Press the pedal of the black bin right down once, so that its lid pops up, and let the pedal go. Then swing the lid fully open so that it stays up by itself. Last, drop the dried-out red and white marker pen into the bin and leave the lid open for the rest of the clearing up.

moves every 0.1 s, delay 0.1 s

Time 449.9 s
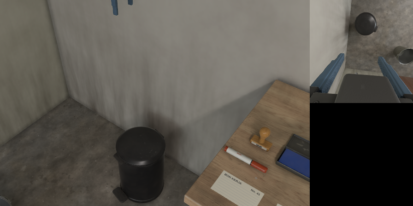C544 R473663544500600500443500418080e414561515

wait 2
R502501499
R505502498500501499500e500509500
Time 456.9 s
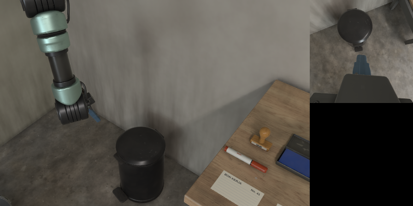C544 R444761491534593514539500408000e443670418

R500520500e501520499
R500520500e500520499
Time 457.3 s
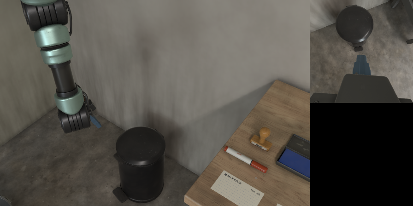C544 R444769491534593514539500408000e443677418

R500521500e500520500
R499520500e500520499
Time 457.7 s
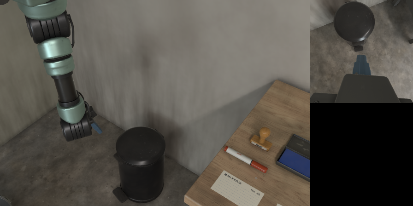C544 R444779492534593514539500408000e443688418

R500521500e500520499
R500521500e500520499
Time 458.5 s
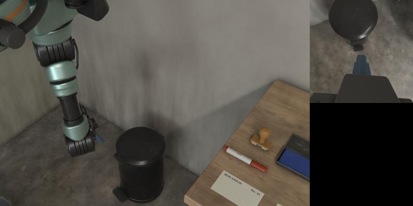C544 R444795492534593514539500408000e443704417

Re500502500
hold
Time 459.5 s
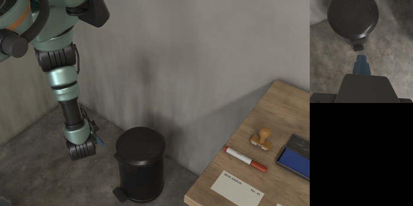C544 R444800491534593514539500408000e443710417

R500518500e500518499
R500522500e500520500
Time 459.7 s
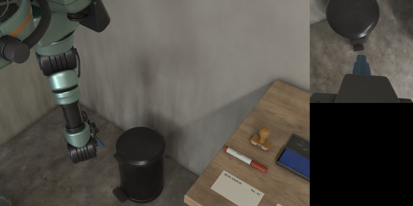C544 R444803492534593514539500408000e443714417

R500525500e499521501
R500524501e499521501
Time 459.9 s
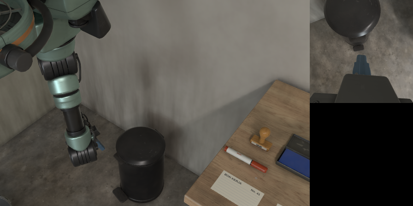C544 R444809491534593514539500408000e443718418

R500522500e500520500
R500522500e500520500
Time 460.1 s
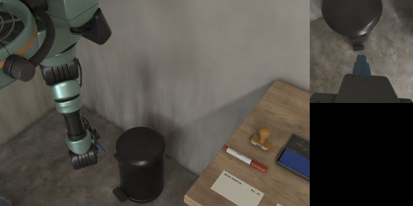C544 R444814492534593514539500408000e443723418

R500521500e500520499
R500520500e500520499
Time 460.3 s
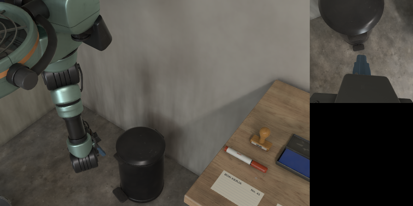C544 R444819492534593514539500408000e443728418

R500520499e500520499
R500520500e501520499
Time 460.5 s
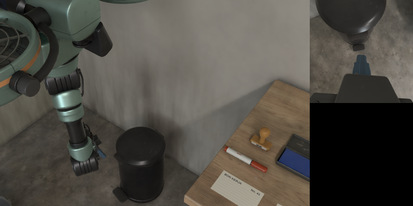C544 R444823492534593514539500408000e443732418

R500520500e501520499
R500521500e500520499
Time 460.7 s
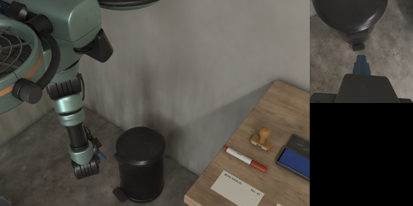C544 R444828492534593514539500408000e443737418

R500520500e500520499
R500519500e501520499
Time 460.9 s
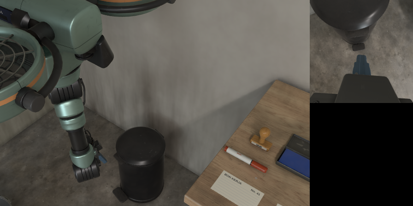C544 R444833492534593514539500408000e443741418

R500521500e500520499
R500521500e500520500
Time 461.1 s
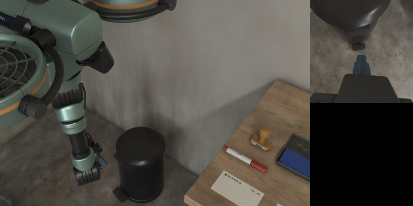C544 R444837491534593514539500408000e443746418

R500519501e501520499
R500520500e500520499
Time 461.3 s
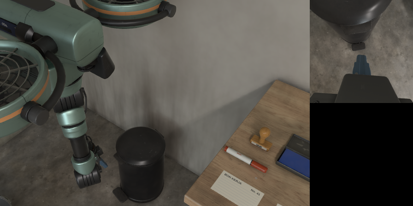C544 R444842492534593514539500408000e443750418

R500521500e500520499
R500522500e500520500
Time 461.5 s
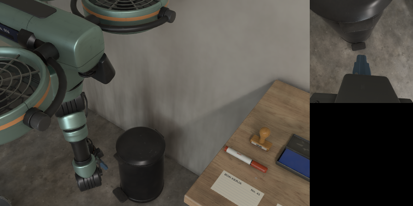C544 R444846491534593514539500408000e443755418

R500521500e500520500
R500519500e501520499
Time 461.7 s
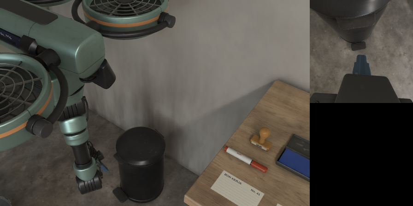C544 R444851492534593514539500408000e443760418

R500520500e501520499
R500521500e500520499
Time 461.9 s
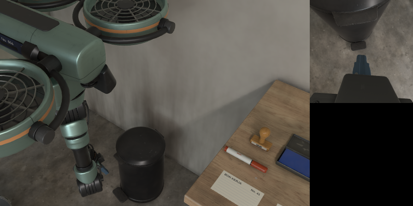C544 R444855492534593514539500408000e443764418

R500520500e500520499
R500520500e500520499
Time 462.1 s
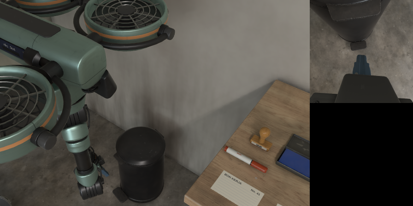C544 R444860492534593514539500408000e443769418

R500520500e500520499
R499521500e500520500
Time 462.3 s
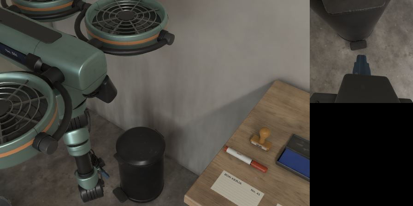C544 R444865492534593514539500408000e443773418

R499520500e500520500
R500520500e501520499
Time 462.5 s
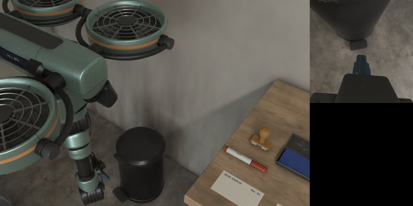C544 R444868492534593514539500408000e443775418

R500520500e501520499
R500521500e500520499
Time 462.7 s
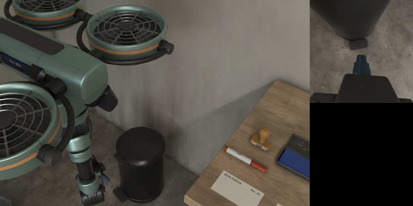C544 R444874492534593514539500408000e443782418

R500520500e500520499
R500520500e500520499
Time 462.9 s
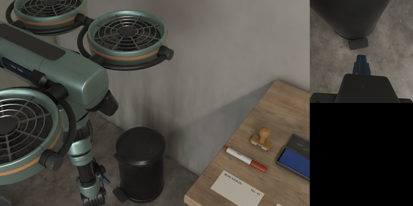C544 R444878492534593514539500408000e443787418

R500520500e501520499
R500518500e501520498
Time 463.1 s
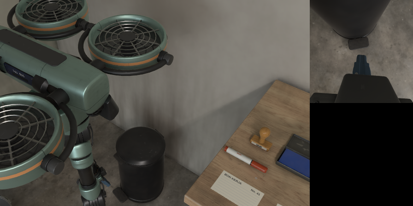C544 R444883492534593514539500408000e443791418

R500514500e502519497
R500510500e501513498
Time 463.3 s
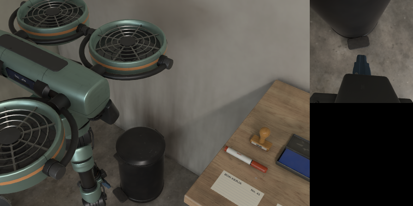C544 R444886492534593514539500408000e443794418

R500507500e500507499
R500504501e500503500
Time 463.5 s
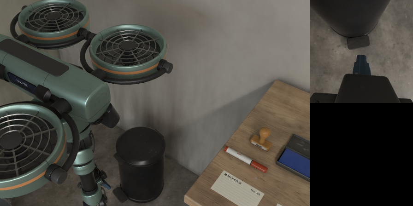C544 R444888491534593514539500408000e443798417

hold
hold
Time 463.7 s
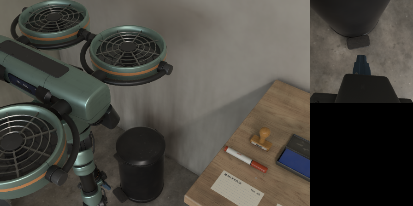C544 R444889492534593514539500408000e443798417

R500501500
R502505501
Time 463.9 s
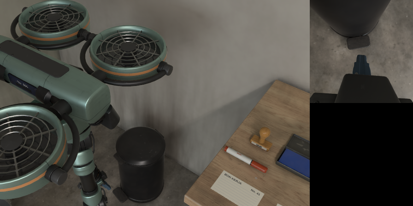C544 R444889492534593514539500408000e443798417

R505511504e494502503
R510519507e487504506
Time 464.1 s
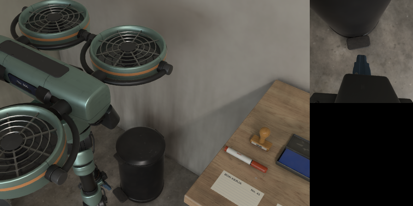C544 R445891492534593514539500408000e442798418

R513527509500499500500e483505512
R515533512
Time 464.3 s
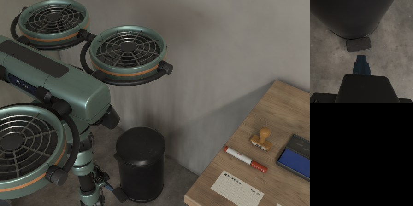C544 R448897494534593514539500408000e438800421

R516536512
R514535510
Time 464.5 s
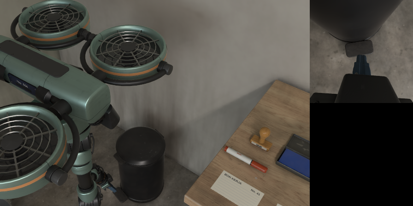C544 R452905497534593514540500408000e436801427

R510530507
R506524504
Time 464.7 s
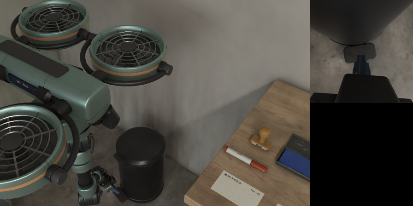C544 R454912499534593514540500408000e435802433

R503519502
R501515501
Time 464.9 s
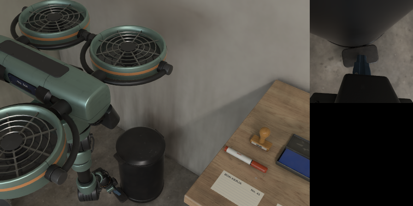C544 R455916499534593514540500408000e434802438

R500512501
R500512500
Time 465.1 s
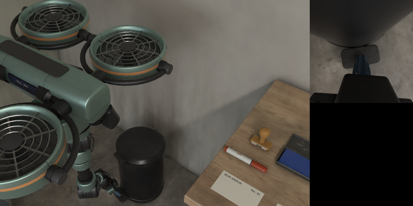C544 R455918499535593514540499408000e434802440

R500514500
R500513500
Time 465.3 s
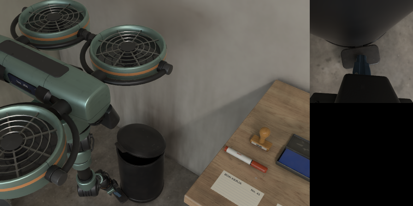C544 R455920499535593514540499408000e433802442

R500512500
R500510500
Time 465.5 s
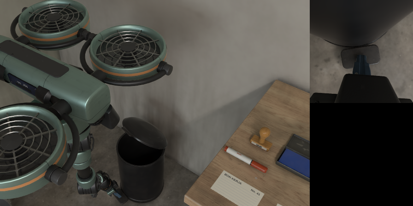C544 R455922499535593514540499408000e433803445

R500508500
R500507500
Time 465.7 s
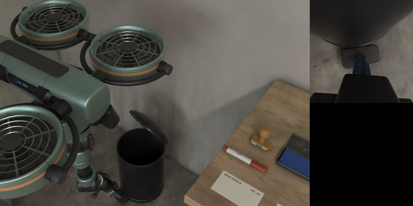C544 R455924499535593514540499408000e433802447

R500505500
R499504499
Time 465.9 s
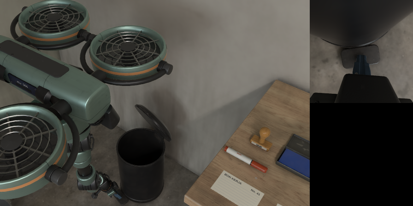C544 R455924499535593514540499408000e433802448

hold
hold
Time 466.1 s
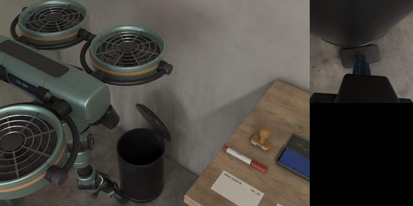C544 R455924499535593515540500408000e433802449

R499502499
R499499499
R500495500
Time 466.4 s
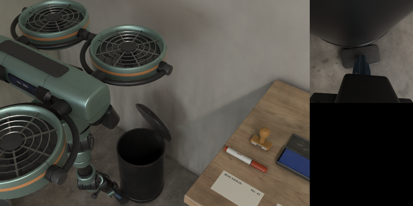C544 R455924499535593515540500408000e433802448

R500490500
R500487500
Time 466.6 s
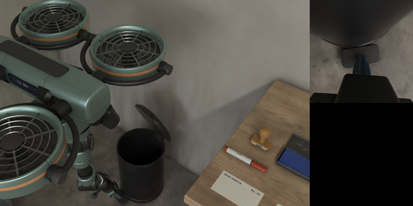C544 R455923499534593515540500408000e433803445

R500485499
R500480499501500498500
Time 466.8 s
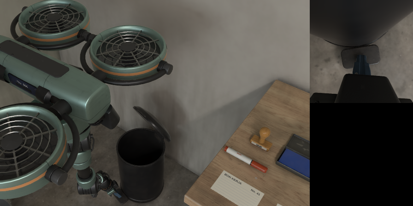C544 R455920499534593515540500408000e434803440

R499476499502501496500
R498471499503502494500e508498478
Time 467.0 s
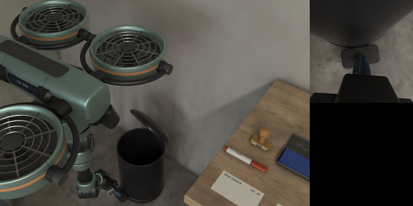C544 R455915499536592515539500408000e434802435

R499466499504502491500
R501462500505502487500
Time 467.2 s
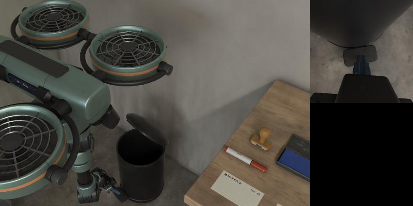C544 R454910499539590516538500408000e435802432

R502461502506503484500
R503461503506504483500
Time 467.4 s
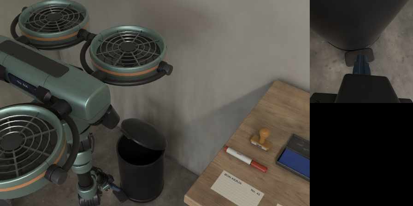C544 R455899499551584519537499407000e436801427

R504461503507504483500
R504461503507504483500e501500501
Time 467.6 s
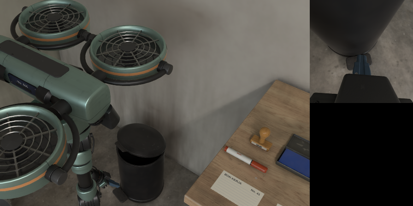C544 R455890499561576521534498406000e436801426

R504460503507504483500
R504460503506504482500
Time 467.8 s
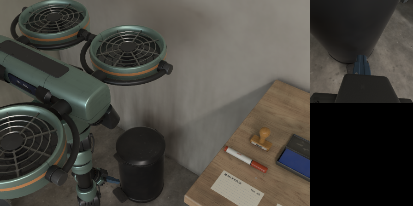C544 R456882500571567522531499405000e436801426

R504461503506504483500
R503461503506503485500
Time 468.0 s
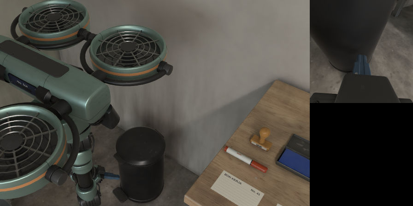C544 R457873500580556522528499404000e435801427

R502461503505503487500
R502462502504502490500
